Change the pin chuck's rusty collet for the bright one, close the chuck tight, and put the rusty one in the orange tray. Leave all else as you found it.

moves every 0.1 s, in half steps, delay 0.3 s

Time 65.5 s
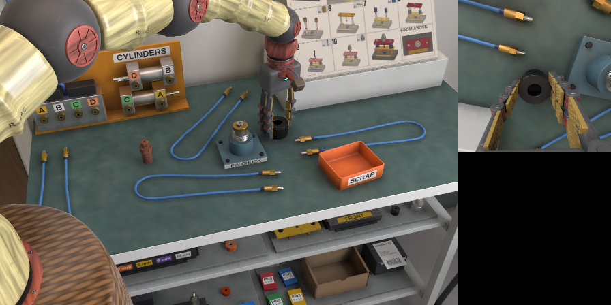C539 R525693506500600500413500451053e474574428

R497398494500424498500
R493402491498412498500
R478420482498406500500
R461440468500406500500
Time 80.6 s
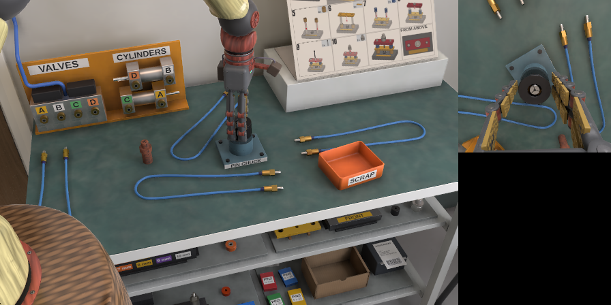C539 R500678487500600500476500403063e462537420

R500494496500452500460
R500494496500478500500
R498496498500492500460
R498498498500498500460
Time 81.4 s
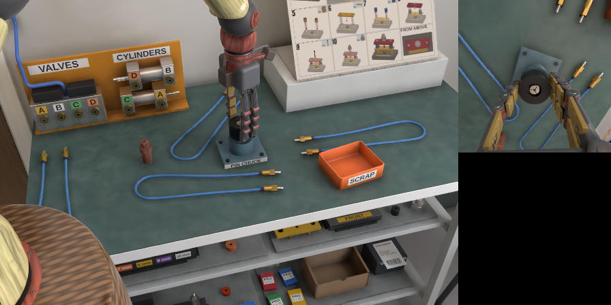C539 R500678487500600500557500418053e462536420

hold
hold
R500498496500546500500
R500498496500592500500
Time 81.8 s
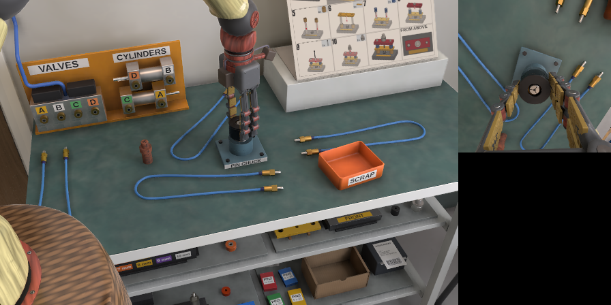C539 R500678487500600500557500418052e462536420

R500498496500612500500
R500498496500612502500
R500498498500612502500
R500498498500612502500
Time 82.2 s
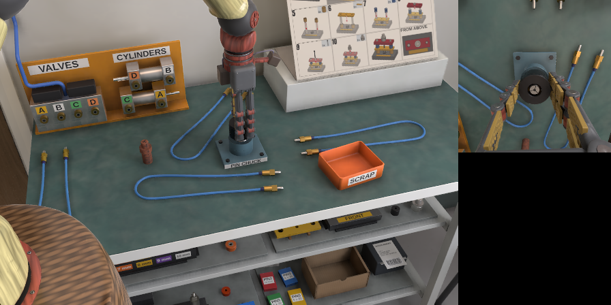C539 R500678487500600500517500401052e462536420

R500498498500612500500
R500498498500612500500
R500498498500612502500
R500498498500612502500
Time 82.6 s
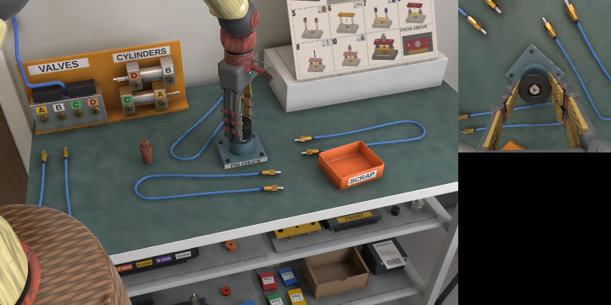C539 R500678487500600500446500416052e462536420

R500498498502612502500
R500498498502612502500
R500498498502612502500
R500498498502612502500
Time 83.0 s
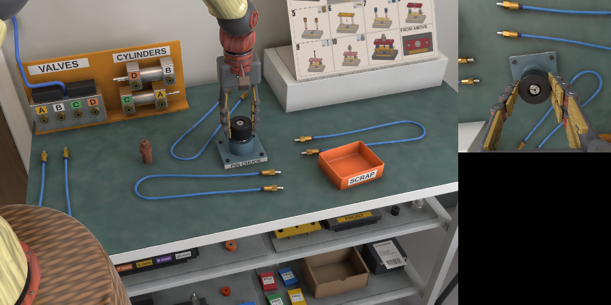C539 R500678487501600500401500483052e462537420

R502498498502610502500
R502498498502610502500
R502498498502612502500
R502498498502612502500
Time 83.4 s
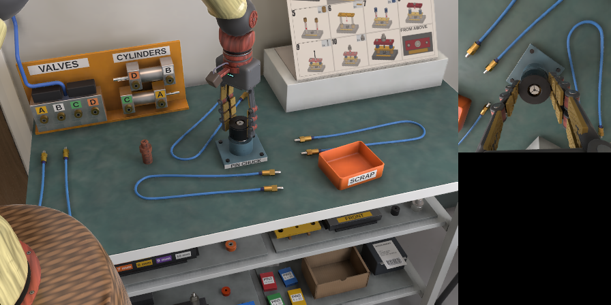C539 R500678487501600499429501570052e462537420

R502498498504612500500
R502498498504612500500
R502498496502612500500
R502498496502612498500
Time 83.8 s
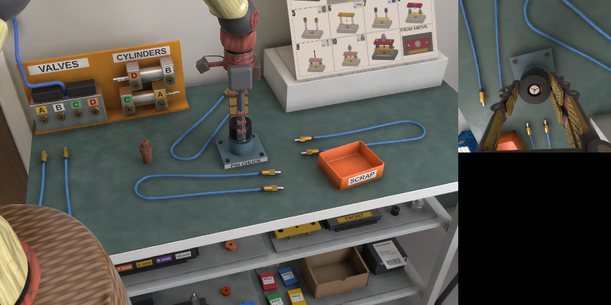C539 R500678487500600499504501600052e462537421

R502498496502612498500
R502498496502606498511
R502498496502580498500
R502498496500550498500
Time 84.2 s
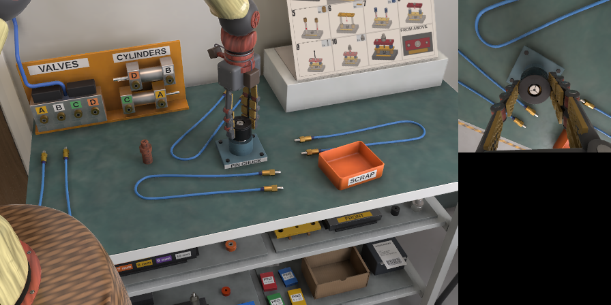C539 R500678487499600499577501564052e462537420

R500498496500522498500
R500498496500498498500
R500496496502454498500
R498494498502412498500
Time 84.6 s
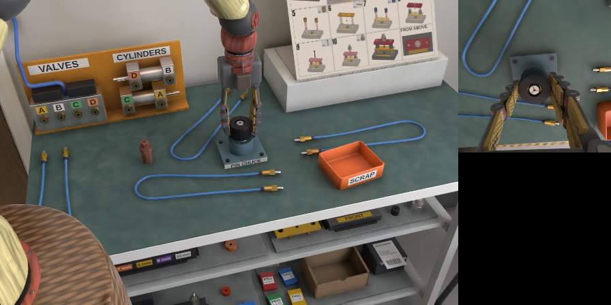C539 R500678487499600500598501517053e462537420

R498494498500392498500
R500496498500388500500
R500496498500388500500
R500496496500388500500
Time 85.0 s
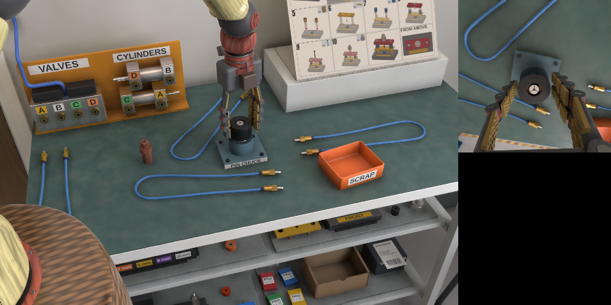C539 R500679487500600500582500557064e462536420

R500496496500388498500
R500496496500390498500
R498496498500390500500
R498496498500388500500
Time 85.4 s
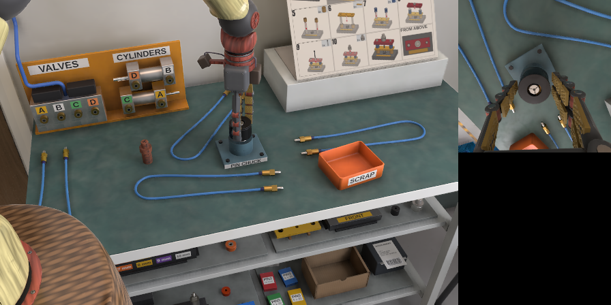C539 R500679487500600500512500599064e462537420

R500496496500388498500
R500496496500388498500
R500496498500390500500
R500496498500390500500
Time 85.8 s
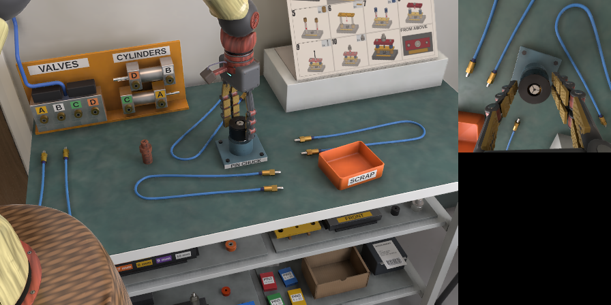C539 R500679487500600500435500576064e462537420

R500496498500388500500
R498496496500388498500
R498496496500388498500
R498496496500388500500
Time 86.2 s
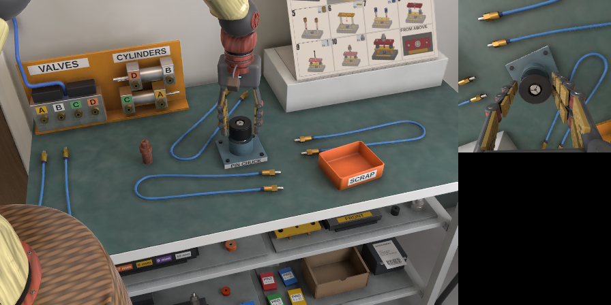C539 R501679487500600500400500503064e462537420

R500496498500390500500
R500496498502390500500
R500496498502388500500
R500496496500388498500
